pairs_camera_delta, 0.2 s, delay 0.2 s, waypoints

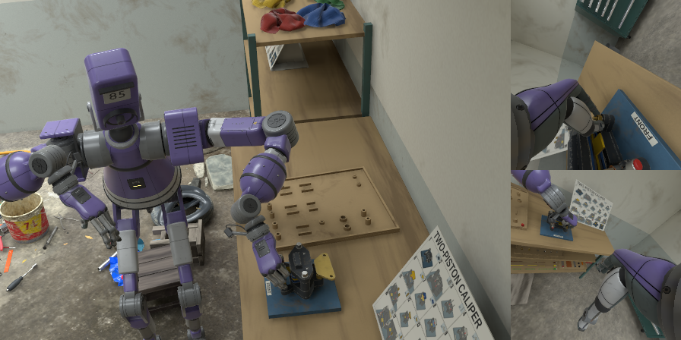R -399 159 1487, 8 83 55, 83 25 -50, 96, tips 15 -12 123, 21 106 124, 4 106 125, -13 107 122. L 75 302 1560, 56 69 45, -4 -52 85, 3, tips 16 -34 124, 16 -59 125, 7 -44 67, -10 -40 58. Base. Camera 2014, -7 -83 -55

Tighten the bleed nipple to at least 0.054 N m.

R: position x=-1 y=+1 z=-1 rotation rx=+0.1 ry=+0.0 rz=+0.0 | L: position x=+1 y=+1 z=-2 rotation rx=-3.9 ry=-42.0 rz=-28.4 grip=+3 thumb thumb_x=+0 thumb_y=+3 thumb_z=+0 index index_x=+0 index_y=-1 index_z=+0 middle middle_x=+0 middle_y=+0 middle_z=+0 ring ring_x=+0 ring_y=+0 ring_z=+0 | base forward=+0 left=+0 turn_left=+0.0
